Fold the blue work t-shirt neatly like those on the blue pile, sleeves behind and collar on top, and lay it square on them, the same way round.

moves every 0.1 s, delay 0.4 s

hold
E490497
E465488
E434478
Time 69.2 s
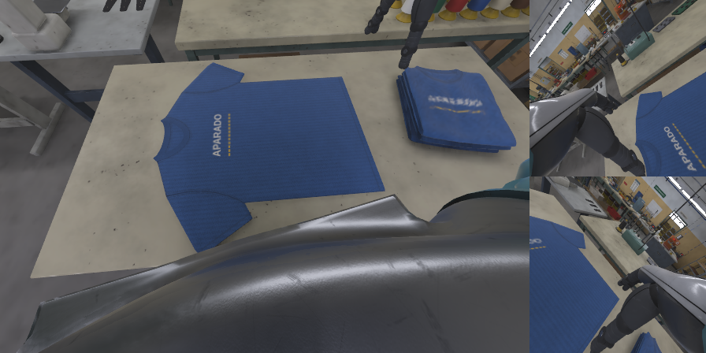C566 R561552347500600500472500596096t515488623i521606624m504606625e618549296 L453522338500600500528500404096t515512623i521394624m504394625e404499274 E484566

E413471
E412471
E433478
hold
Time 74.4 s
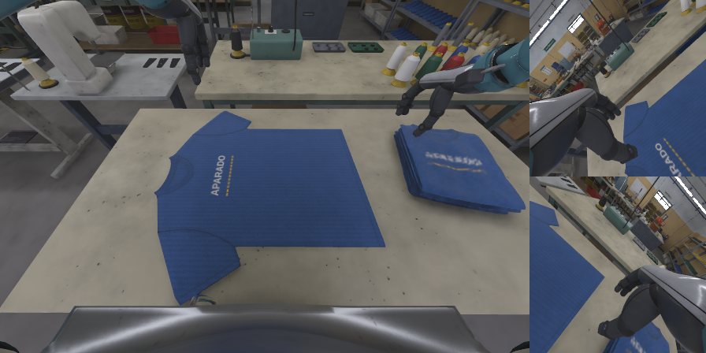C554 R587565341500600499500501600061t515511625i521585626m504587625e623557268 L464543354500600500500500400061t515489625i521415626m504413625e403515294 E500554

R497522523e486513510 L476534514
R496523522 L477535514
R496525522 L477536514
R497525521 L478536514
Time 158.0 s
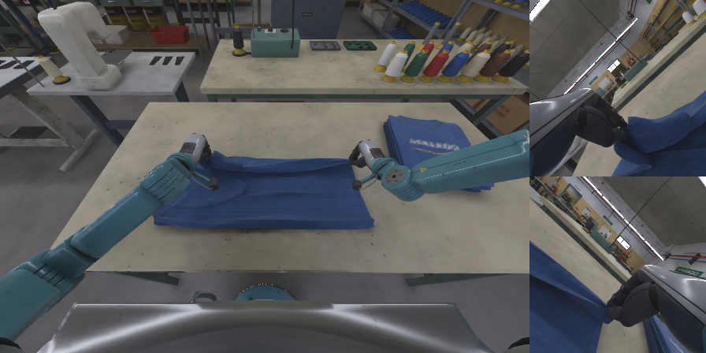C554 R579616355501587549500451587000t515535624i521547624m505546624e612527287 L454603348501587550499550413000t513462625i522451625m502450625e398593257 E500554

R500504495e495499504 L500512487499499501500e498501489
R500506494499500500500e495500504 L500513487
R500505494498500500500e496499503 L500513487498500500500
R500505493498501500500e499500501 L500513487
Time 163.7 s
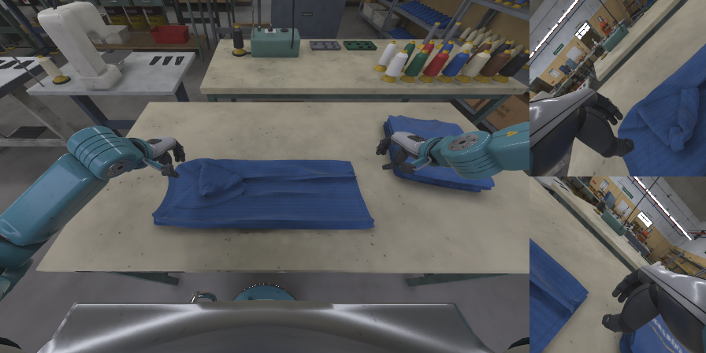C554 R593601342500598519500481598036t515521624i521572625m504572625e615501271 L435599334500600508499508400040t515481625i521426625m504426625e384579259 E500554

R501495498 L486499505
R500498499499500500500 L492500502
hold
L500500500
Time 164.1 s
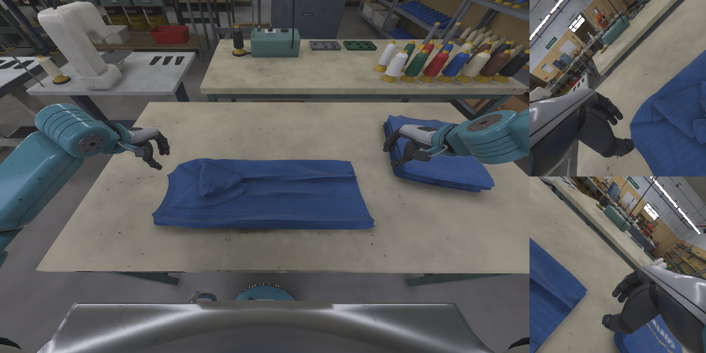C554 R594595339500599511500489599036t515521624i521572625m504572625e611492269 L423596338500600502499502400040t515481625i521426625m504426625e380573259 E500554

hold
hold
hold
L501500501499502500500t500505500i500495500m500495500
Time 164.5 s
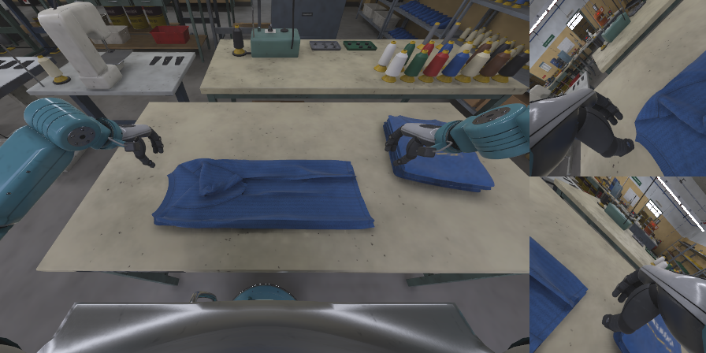C554 R594593339500600509501491600036t515521624i521572625m504572625e610491268 L419596339500600500499500400040t515481625i521426625m504426625e379572258 E500554

L503501502499505500500t500506500i500494500m500494500
L504501503500508500500
L505502503500510500500
L507502504500513500500
L508502505500515500500
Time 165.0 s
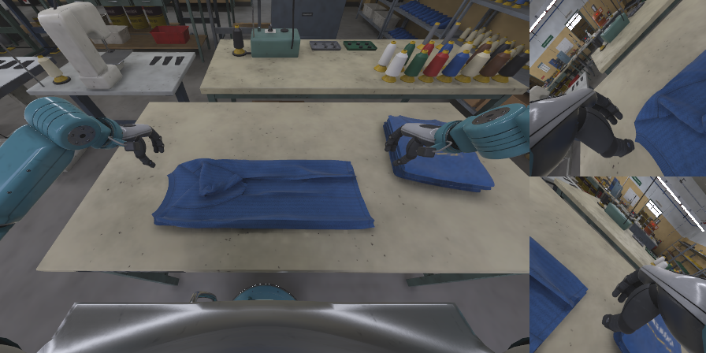C554 R594593339500600509501491600036t515521624i521572625m504572625e610491268 L420596340500600500497500400045t515483625i521423625m504423625e380572259 E500554

L508503505500516500500
L508504504500516500500
L508504504500516500500
L509504505500516500500
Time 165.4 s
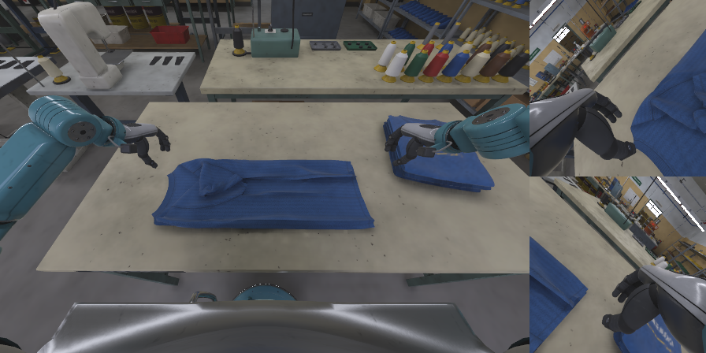C554 R594593339500600509501491600036t515521624i521572625m504572625e610491268 L422597341500600500480500402051t515486625i521420625m504420625e380571260 E500554

L509505505500516499500
L509505505500516499500
L509505505500516500500
L509505505500516500500
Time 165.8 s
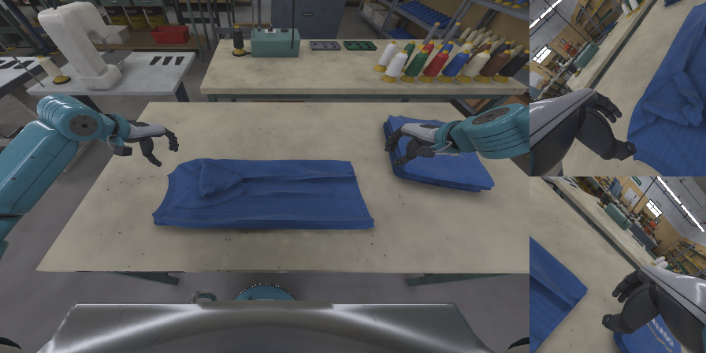C554 R594593339500600509501491600036t515521624i521572625m504572625e610491268 L426598343499600499458499409051t515486625i521420625m504420625e381571262 E500554

L509506504500516500500
L509507504500515500500
L509506504500515500500
L509506504500516500500
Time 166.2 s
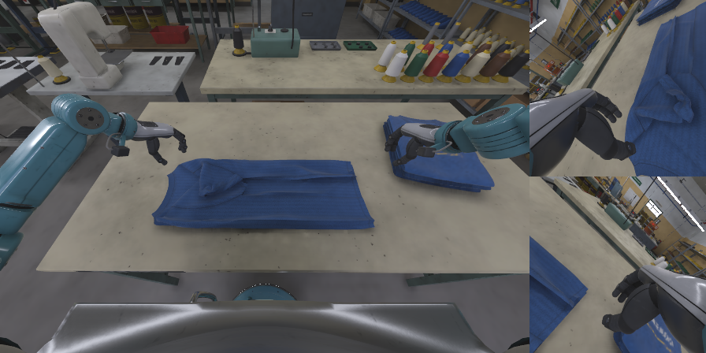C554 R594593339500600509501491600036t515521624i521572625m504572625e610491268 L430600345500600499437499422051t515486625i521420625m504420625e384572266 E500554

L509507504500516500500
L509507505500516500500
L510507504500516500500
L510507504500516500500
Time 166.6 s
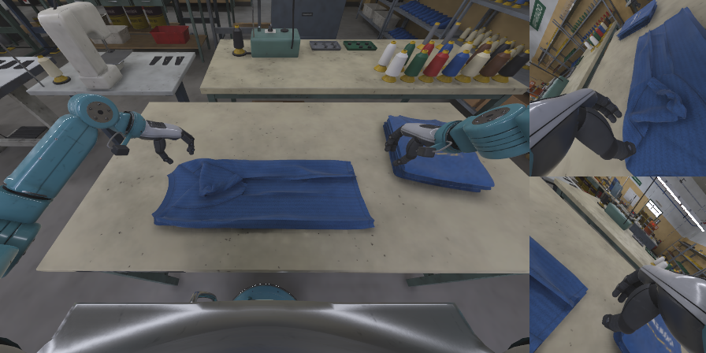C554 R594593339500600509501491600036t515521624i521572625m504572625e610491268 L434603347500600499421499439052t515486625i521420625m504420625e387573270 E500554

L510509504500516500500
L510510504500516500500
L510510504500516500500
L510510504500515500500
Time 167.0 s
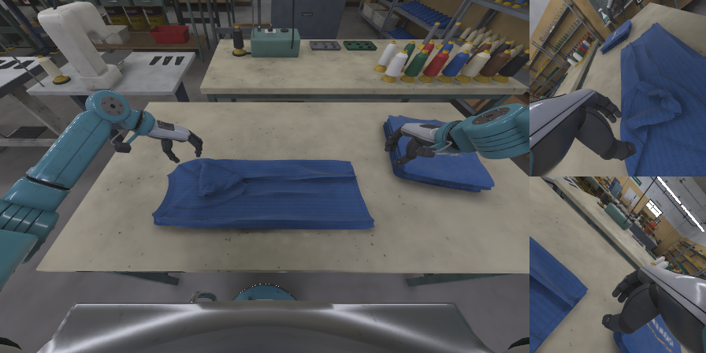C554 R594593339500600509501491600036t515521624i521572625m504572625e610491268 L438606349500600500408500460052t515486625i521420625m504420625e392573276 E500554

L509509504500513500500
L508508503500512500500
L506506502500509500500
L504505501500506501500
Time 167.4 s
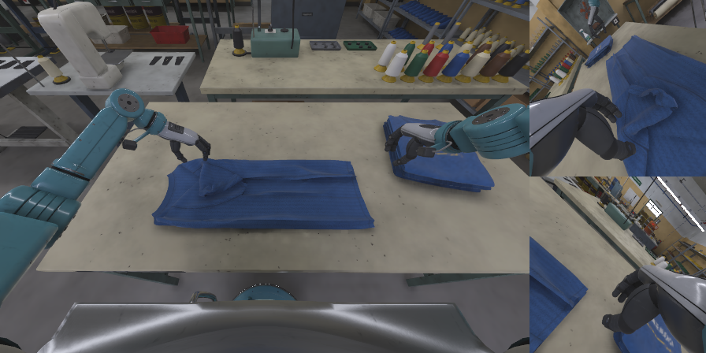C554 R594593339500600509501491600036t515521624i521572625m504572625e610491268 L442610351500600500401500483052t515486625i521420625m504420625e398573282 E500554

hold
L500501500501501500500
hold
L500500500500500500500
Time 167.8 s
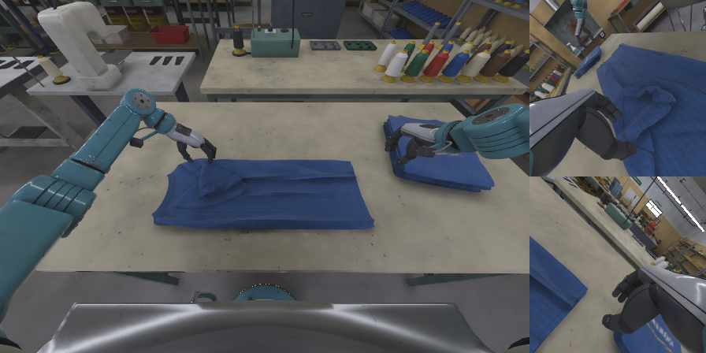C554 R594593339500600509501491600036t515521624i521572625m504572625e610491268 L445613352500600500400500498052t515486625i521420625m504420625e404572287 E500554

L500501500
L500505500
L500510500
L499512500
L499512500
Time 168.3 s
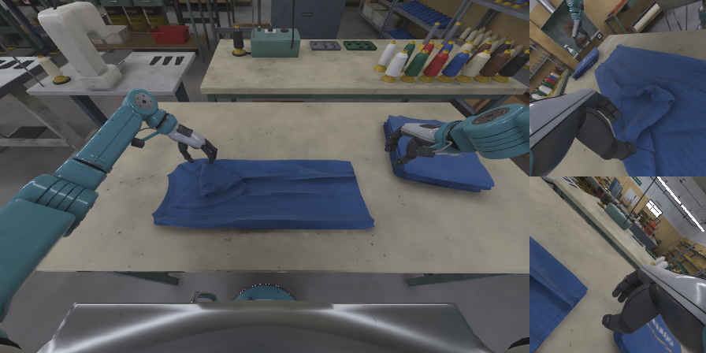C554 R594593339500600509501491600036t515521624i521572625m504572625e610491268 L445614352500600500400500500052t515486625i521420625m504420625e405572287 E500554

L500512501
L500512501
L500512500
L499512500
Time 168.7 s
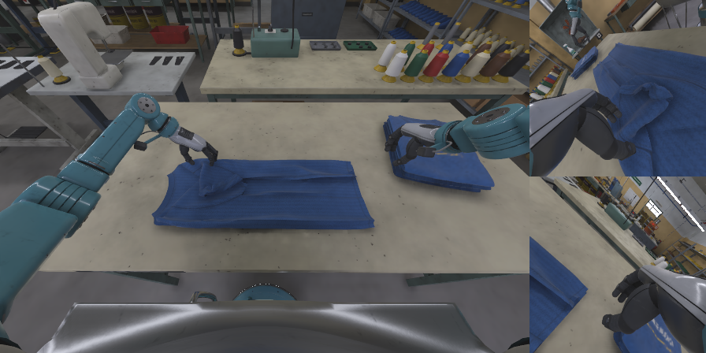C554 R594593339500600509501491600036t515521624i521572625m504572625e610491268 L445617352499600500400499500052t515486625i521420625m504420625e405573287 E500554

hold
L500502500
hold
hold
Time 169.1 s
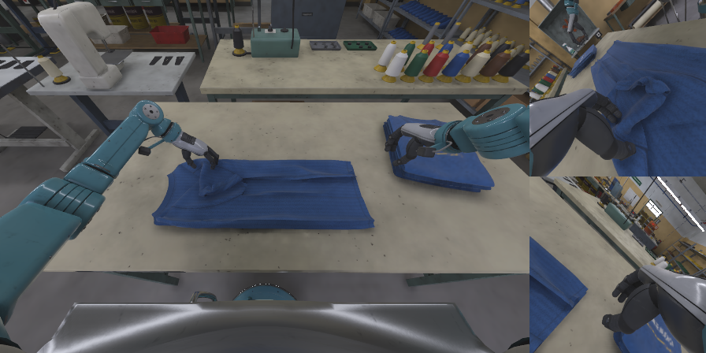C554 R594593339500600509501491600036t515521624i521572625m504572625e610491268 L445622352499600500400499500052t515486625i521420625m504420625e407575287 E500554

L500500500
hold
L500501500
hold
L500502500
L500502500
L500502500
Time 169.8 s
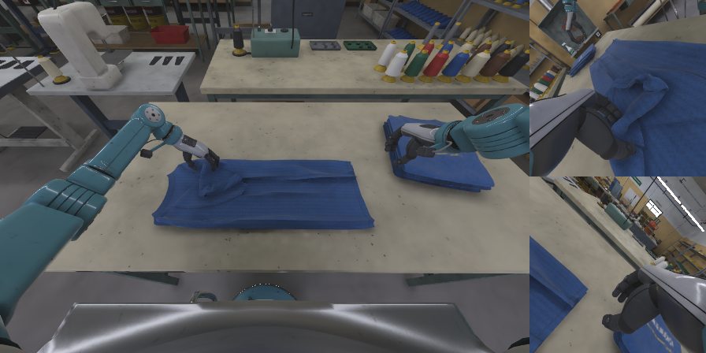C554 R594593339500600509501491600036t515521624i521572625m504572625e610491268 L445624352499600500400499500052t515486625i521420625m504420625e407575287 E500554

L500502500
L500502500
L500502500
hold
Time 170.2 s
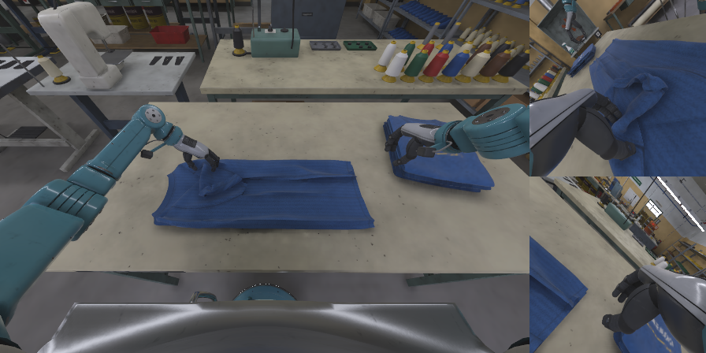C554 R594593339500600509501491600036t515521624i521572625m504572625e610491268 L445625352499600500400499500052t515486625i521420625m504420625e407575287 E500554

L500502500
L500502500
hold
hold
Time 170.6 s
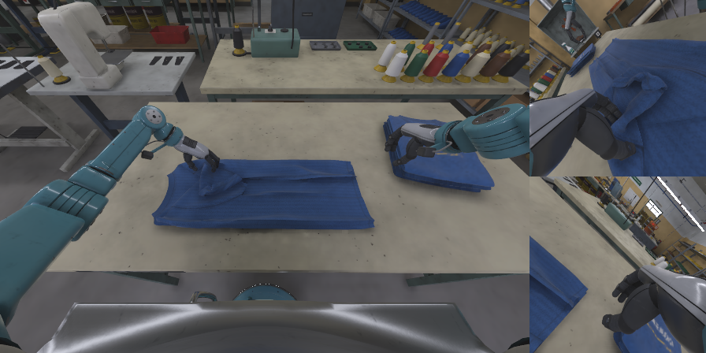C554 R594593339500600509501491600036t515521624i521572625m504572625e610491268 L445626352499600500400499500051t515486625i521420625m504420625e407576287 E500554

Lm500499500
hold
Lt500505500i500495500m500495500
L500502500t500510500i500488500m500488500
Lt500515500i500480500m500480500
L501501500t500516500i500477498m500475498
L501501500499500500500t500516498i500479495m499473496
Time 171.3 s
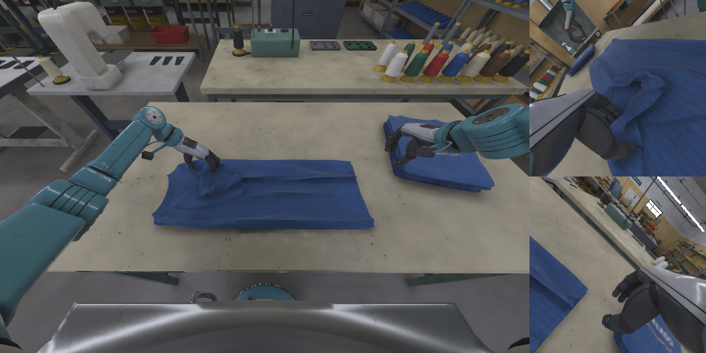C554 R594593339500600509501491600036t515521624i521572625m504572625e610491268 L445626352500600500400500500052t515487625i521420625m504420625e408576287 E500554

Lt500511498i500484493m499479496
L500500500500500500500i500493497m500487498
R500499500 L500501500i500503502m500495500
Li500508505m500506503
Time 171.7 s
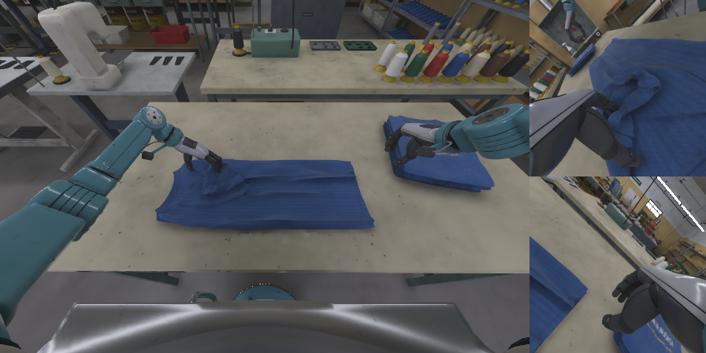C554 R594593339500600509501491600036t515521624i521572625m504572625e610491268 L445626352500600500400500500093t515504625i521397625m504397624e408576287 E500554

L500501500m500510503
L500502500m500511503
Lm501509502
Lm501508501
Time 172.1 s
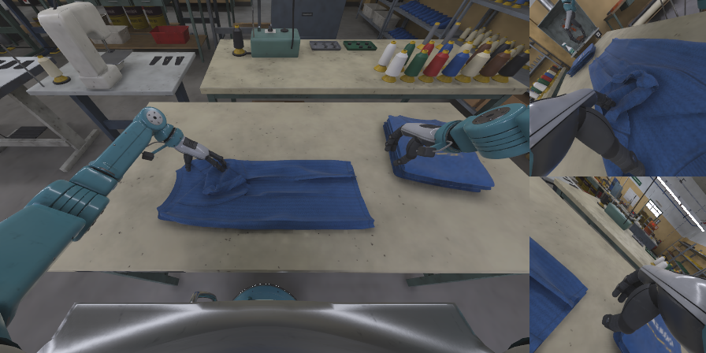C554 R594593339500600509501491600036t515521624i521572625m504572625e610491268 L445627352500600500400500500096t515512623i521388622m504380622e408576287 E500554

Lm501508501
Lm500507501
Lm500506501
Lm500506501
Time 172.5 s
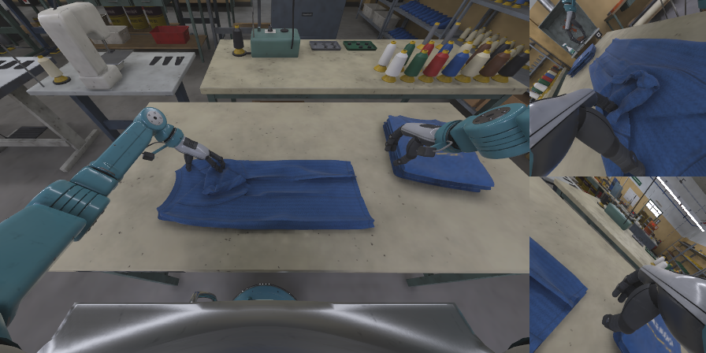C554 R594593339500600509501491600036t515521624i521572625m504572625e610491268 L445627352501600500400501500096t515512623i521395625m504390625e408576287 E500554

Li500498499
hold
Li500497499m500505502
hold
Li500495498
Lm500504501
hold
L499502500
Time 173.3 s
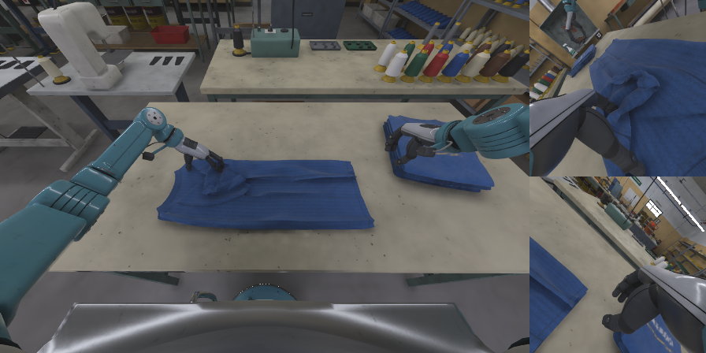C554 R594593339500600509501491600036t515521624i521572625m504572625e610491268 L445627352501600500400501500096t515512623i521397625m504394625e408576287 E500554

hold
hold
Lm500503500
Li501496499
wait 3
Li499500500
Li500501500
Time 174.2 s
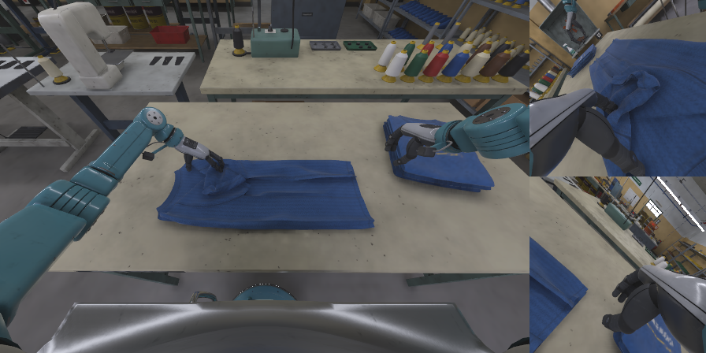C554 R594593339500600509501491600036t515521624i521572625m504572625e610491268 L445627352501600500400501500096t515512623i521394624m504394625e408576287 E500554

Li500502501m500502501
Li500502501
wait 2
Li499502500
hold
